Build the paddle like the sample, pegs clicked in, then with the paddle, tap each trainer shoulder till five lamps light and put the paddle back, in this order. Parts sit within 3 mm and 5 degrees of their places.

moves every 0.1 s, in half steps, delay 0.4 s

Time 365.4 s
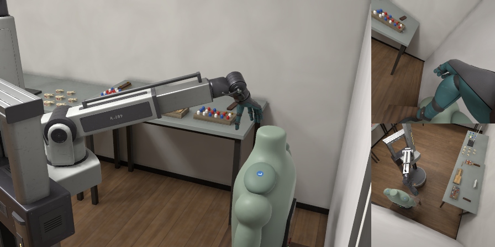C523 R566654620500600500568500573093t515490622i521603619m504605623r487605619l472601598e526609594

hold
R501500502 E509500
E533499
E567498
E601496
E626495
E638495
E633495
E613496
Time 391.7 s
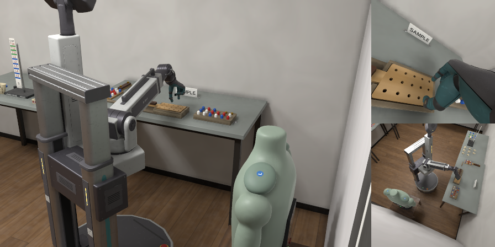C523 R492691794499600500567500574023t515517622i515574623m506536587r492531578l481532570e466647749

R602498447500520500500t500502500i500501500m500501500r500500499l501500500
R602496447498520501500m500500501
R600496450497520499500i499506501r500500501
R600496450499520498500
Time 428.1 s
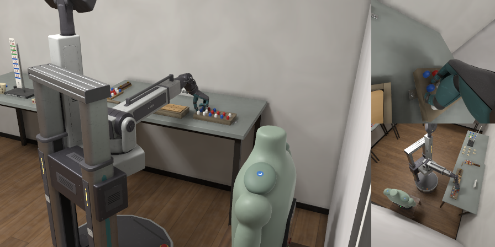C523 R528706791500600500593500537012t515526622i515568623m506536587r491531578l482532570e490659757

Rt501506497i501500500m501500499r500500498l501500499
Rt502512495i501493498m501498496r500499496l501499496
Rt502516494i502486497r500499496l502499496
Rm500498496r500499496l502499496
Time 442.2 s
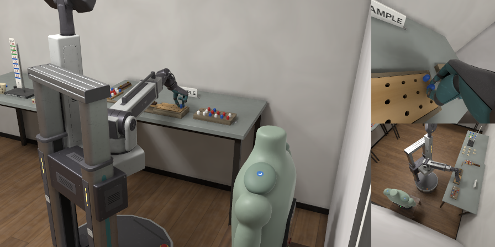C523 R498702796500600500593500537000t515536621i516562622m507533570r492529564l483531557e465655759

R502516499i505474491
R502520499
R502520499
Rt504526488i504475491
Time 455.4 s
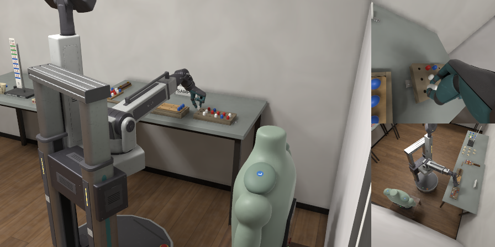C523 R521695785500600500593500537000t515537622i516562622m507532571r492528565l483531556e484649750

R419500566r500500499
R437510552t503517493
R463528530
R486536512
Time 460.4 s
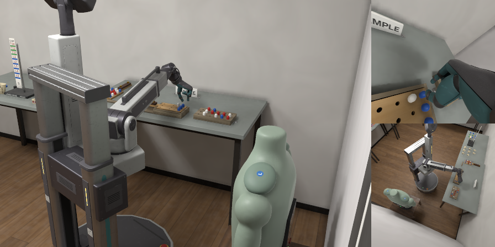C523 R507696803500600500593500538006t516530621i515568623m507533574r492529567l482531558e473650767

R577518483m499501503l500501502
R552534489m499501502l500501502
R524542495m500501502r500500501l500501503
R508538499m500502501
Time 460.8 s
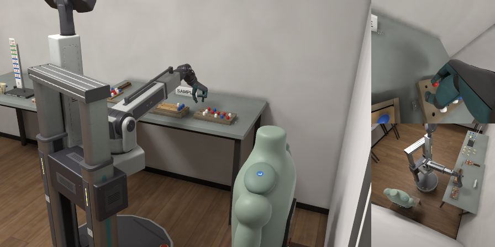C523 R529696799499600500593501538009t516527622i515568623m507534583r491531575l482531567e492649764

R500530500m500501501
R500520500
R500510500
hold
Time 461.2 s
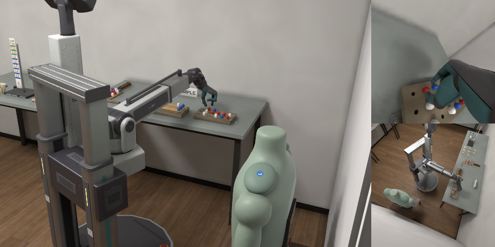C523 R540701797500600500593500538010t516527622i515568623m506535586r491531578l482532569e502654763

hold
hold
Rt499502500
R500500500t499506500i500497500
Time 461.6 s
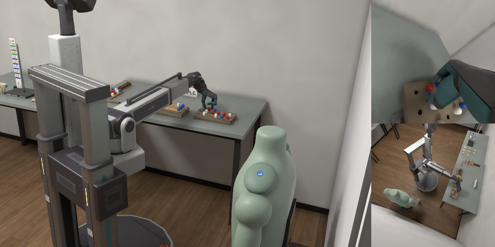C523 R540706797500600500593500538010t516527622i515568623m506536587r491531578l482533570e502658763

Rt500509500i501493499
Rt500504500i501491499
Rt500503500
Ri499504501
R502502499t501509497i500499500m500499498r500499497l501499498
Rt502514495i502492498m500498496r500499496l501499496
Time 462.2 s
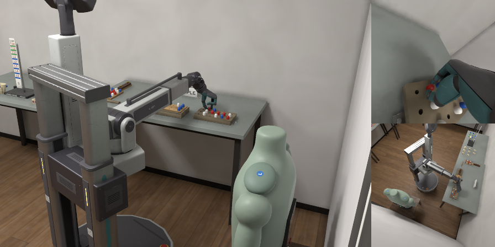C523 R540706797500600500593500538001t515534622i516564622m506536587r491531578l482533570e502658763

Rt501513495i502487497m500498496r500499496l502499496
R502498499t501514495i502484496m500498496r500499496l502500496
R502484499t501512496i502487497m500498496r500499496l502500496
R500468500t501507498i501492498m500499496r500499496l501499496
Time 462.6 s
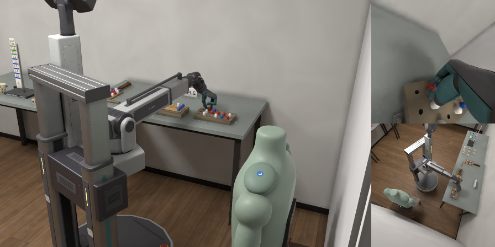C523 R540706797500600500593500538000t515536621i515564622m506536586r491531577l482532569e502658763

R491446499t500505499i500494499m501499496r500499496l501499496
R478434500i500494499m501499496r500499496l500500497
R444452501m500499496r500499496
R411480504t501508497i501492498m500500496r500499496l500500498
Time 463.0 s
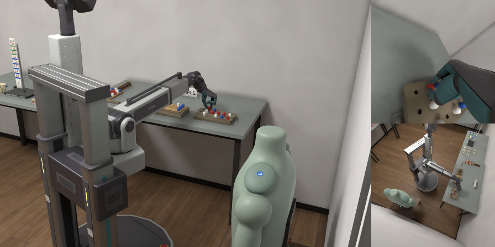C523 R540704797500600500593500537000t515537621i516563622m506533580r492530573l484531563e502657763

R391494504t501510496i501491498m500500497r500500496
R389500503t501512496i501490498m500500497l500500499
R389502505t501513495i502487497m500500497r500500497
R389502505t501514494i502485496m500500497r500500497l501500499
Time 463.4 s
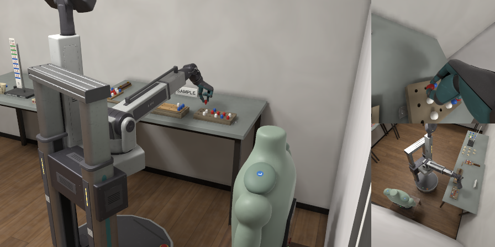C523 R532694797500600500593500537000t515536622i516563622m507532575r492528568l483531559e497648763

R394500505t502515494
R405504505i502485496
R436518503
R468534502
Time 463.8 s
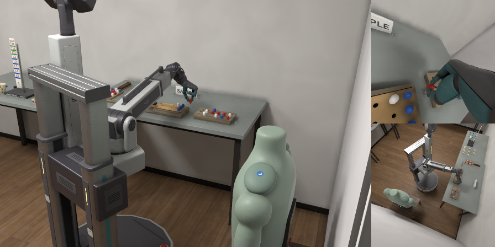C523 R509693798501600500593499537000t515537621i516563622m507532571r492528566l483531557e476648762

R492532501
R500522500t501509497i501490498r500501498
R502510499t501505498i501495499
Ri501494499m500500501r499501499l500500502
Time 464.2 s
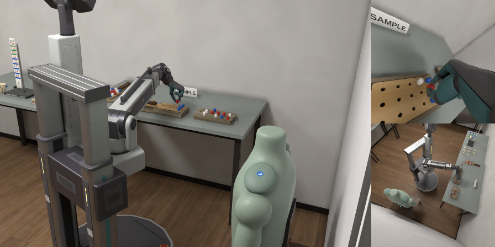C523 R491696799501600500593499537000t515537621i516563622m507532570r492528565l483531556e460649761

hold
Rm500500502
hold
hold
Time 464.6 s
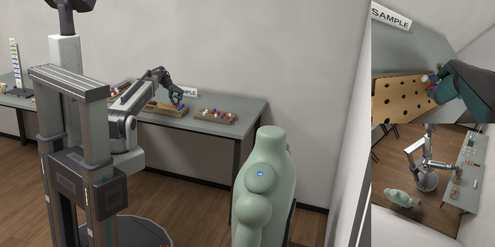C523 R491700799500600500593500537000t515537622i516563622m507532570r493529564l483531556e459653761

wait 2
R502504499
R504506500
R504506500
R503504501
R502504499
R502506499
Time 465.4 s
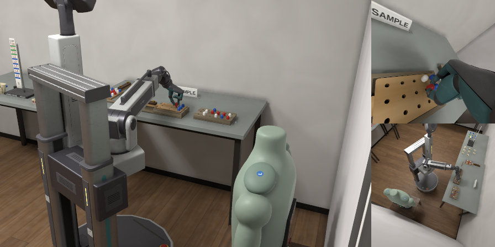C523 R491700799500600500593500537000t515536622i516563622m507532572r492529565l483531557e459653761

R502506499
R502506499t500507498r500500499l501500502
R502506499t500509497i501492498m500500499l501500501
Rt500511497i501490498r500500498
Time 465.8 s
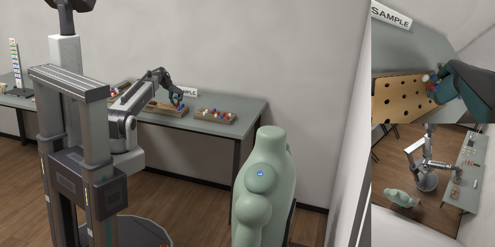C523 R491701799500600500593500538000t515536622i516563622m507532572r492529565l483531557e459654761

Rt501512496i502488497m500500498l501500500
Rt501513495i502487497
Rt502514494i503485496
R503508501i502485496
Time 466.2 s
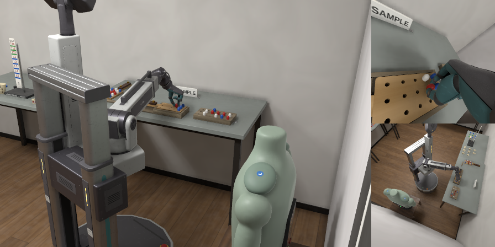C523 R491701799500600500593500538000t515536621i516563622m507532572r492529565l483531557e459655761

R503510501
hold
hold
R502506499
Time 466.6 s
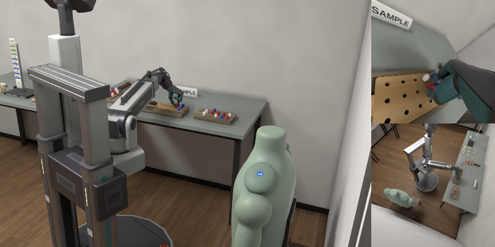C523 R491702799500600500593500538000t515537621i516563622m507532570r492529565l483531557e459655761

hold
Rt502517494i503482495
R500510500t503522490i504476492
R499514498t503523489i504475491
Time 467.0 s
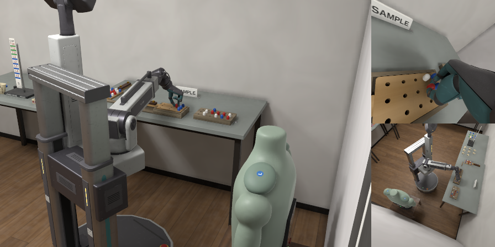C523 R491702799500600500593500538000t515537621i516563622m507532570r492529564l483531557e459655761

R499516498t503524489i505473490
R502516499t503523490
R502518499
R501520497t507522490i504474491
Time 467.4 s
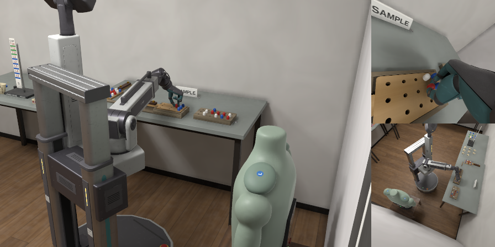C523 R490702799500600500593500538000t515538621i516563622m507532570r492529564l483531557e459655761

R501520497t506524489
hold
hold
R502520499
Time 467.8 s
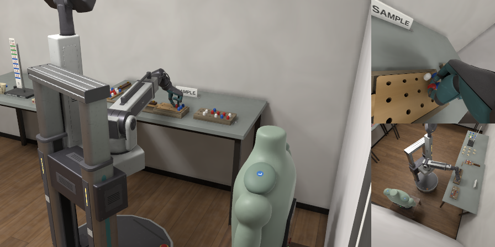C523 R490703799501600501593499538000t513539620i516563622m507532570r492529564l483531557e459656761

R500522500
hold
R501522497
hold
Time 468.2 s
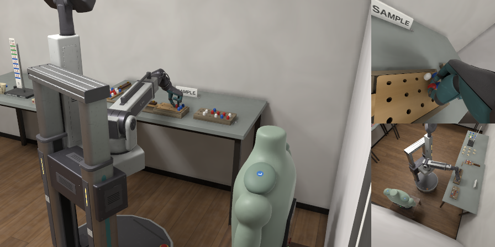C523 R490703799501600501593499538000t513539620i515563622m507532570r492529564l483531557e459657761

hold
R503512497t504518492i504479494
R503508497t501506498i501493499r500500499
R502504499t500499500i500501500r500500501l500500501
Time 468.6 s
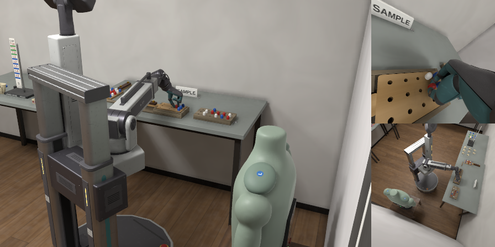C523 R490704799501600501593499538000t513539620i515564622m507532570r492529564l483531557e458657761

R502498499r499500500l499500500
R503478497i499501500r500500499l500500499
R510458494t500500499i499501500r500500499l501500500
R538458482t500498499i499503500l501500500
R569472467t501491501i500505500m500500503r500500503l500500505
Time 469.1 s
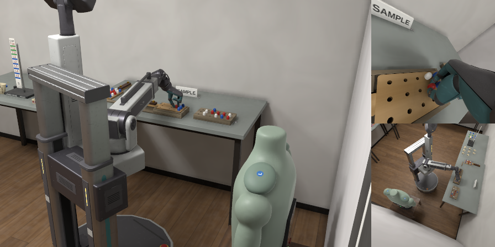C523 R490704799501600500593499538000t513538621i516565623m507532570r492529565l483531557e458657761

R593486457i500503500m499502511r499501507
R598496455t501493502i500501500m500502508r499501505l500501509
R600500454t501496501i500499500r500500503l500501505
R599500453m500501506r500501503l500500505
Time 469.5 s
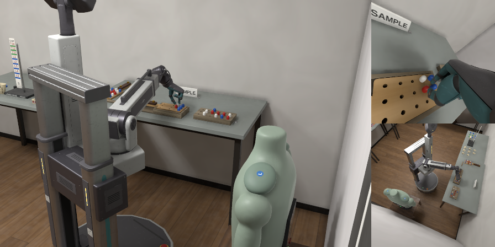C523 R493698797500600500593500538000t513537620i515566623m507532570r492529565l483531556e461652760

R598500453r500501503l500500505
R590504456t500499500m499501505r500501503
R569518467m499502503r500501503
R545534479r500501503l500501502
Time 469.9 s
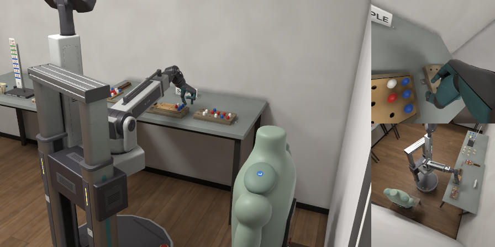C523 R512696788499600500593500538009t515528622i515569623m507534579r492530572l482531564e477650753

R522542491m500501502
R507540497l500501502
R500530500
R500520500
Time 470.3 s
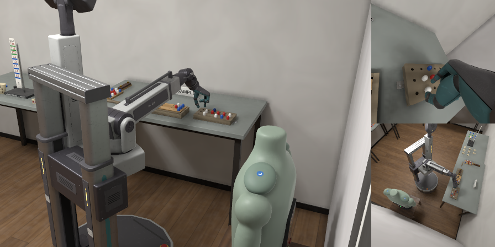C523 R530697780499600500593501538010t515527622i515569623m506535585r492531576l482531568e491651746

hold
hold
hold
Rt500503500i500495499
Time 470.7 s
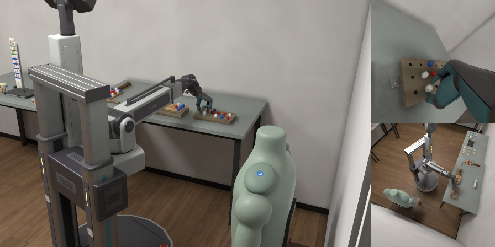C523 R532705778500600500593500538011t515527622i515568623m506536587r492532578l482532570e493658745

R501502502t500507500i500494499
Rt500510500
Rt500504500i501495499
R502500499t500504500i501495499
Rt501502499i500502501m500500499
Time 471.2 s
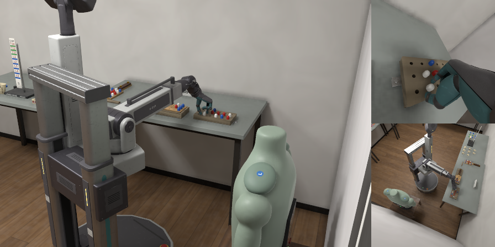C523 R532706778500600500593500538009t515527622i515567623m506536587r492532578l482532570e493658745

Rt501510496i500497499m500499496r500499496l501500497
Rt502515493i501489497m500498496l502499496
Rt501512495i502487497m500498496r500499496
R502498499i502486497m500498496r500499496l502500496
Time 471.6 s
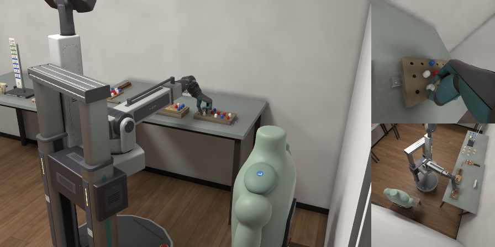C523 R532706779500600500593500538001t515533622i516562622m506536587r492532578l482532570e493658745

R502486499m501498496r500499496l502500496
R500468500t501511496i502485496m501499496r500499496l501499496
R496448502t501514496i503484496m500499496r500499496l501499496
R485438506t501515495m500499496r500499496l500500497
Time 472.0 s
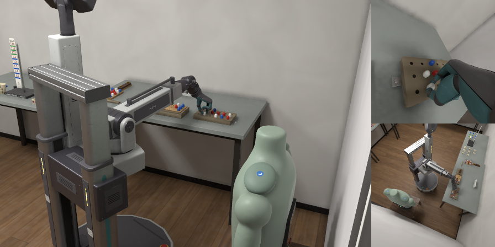C523 R532706779500600500593500538000t516538620i516564622m506535583r492531575l483531567e493658745

R452452515t501513496i502487497m500499496r500499496l500500497
R417476525t501515494i501486496m500499496r500499496
R399494529t502517494i501486496m500500496r500500496l500501498
R396500530
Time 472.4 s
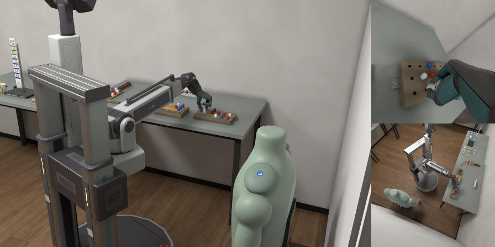C523 R532700779500600500593500537000t515536621i516562622m507533578r492529570l484530561e493653745

R396502530t503516494m500500497r499500497
R398502531
R404502529
R416506526
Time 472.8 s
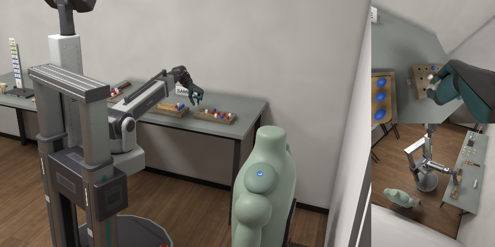C523 R514693784500600500593500537000t514537622i516562622m507532572r492529566l483531557e475648749

R444520517
R475534508
R494532502
R500522500t502510496i502489497m500501499r500500498l501500500
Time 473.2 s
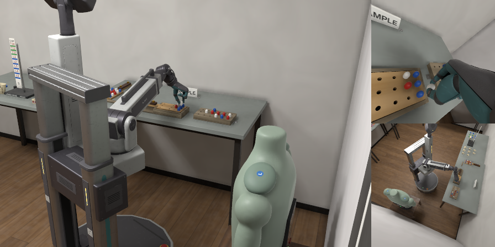C523 R495693789501600500593499537000t515537622i516562622m507532570r492528565l483531557e462649752

Rt501506498i501494499m500501500
R504502500m500500501r500501499l501500501
R504500500m500500502l501500502
hold
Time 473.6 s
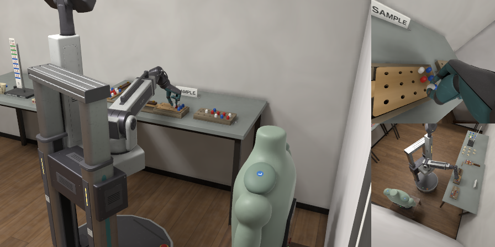C523 R487699791500600500593500537000t515537622i516562622m507532570r492528565l483531557e456653754

hold
hold
hold
hold
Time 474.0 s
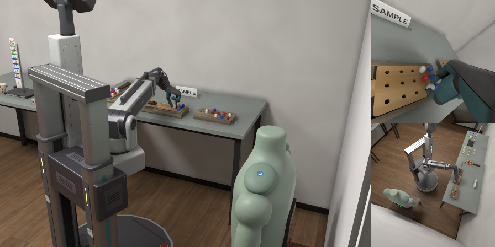C523 R488700792500600500593500537000t515536622i516563622m507532571r492529564l483531557e456654754

R502502499
hold
R503504501
R503504501
R502506499
R502506499
R502506499
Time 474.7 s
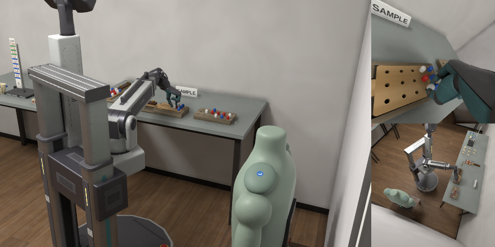C523 R487700791500600500593500538000t515536622i516563622m507533572r492529565l483531557e456654754

R503506501
R502506499t502508497i501493498m500500501r500500499l501500502
Rt502509497i501491498m500500499l501500501
Rt501511496i501489497r500500498
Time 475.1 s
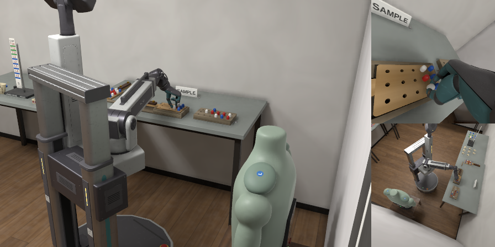C523 R487701792500600500593500538000t515536622i516563622m507533572r492529565l483531557e456655754

Rt501512496i502487497
R503504501t502516493i503483495
R502508499t503524489i504475492
R500510500i504474491
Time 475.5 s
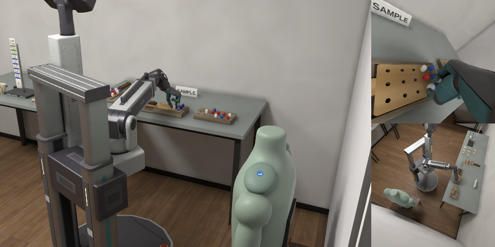C523 R487702791500600500593500538000t516537622i516563622m507533571r492529565l483531557e456655754

R500512500t503525489i502473490
R500514500t506524489i499476491m500500499l501500500
R502516499t508522490i501478492
R502518499t508521491i501480493
